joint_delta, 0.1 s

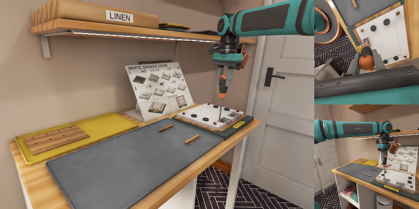R joints -1 -5 94 0 92 68, 597 8 215, 0 0 -100, 92 38 0, 31. Base. Camera -92 430 352, 94 -18 -30, -19 -98 1

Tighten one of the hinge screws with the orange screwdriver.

R499502501498497891494 B500500500
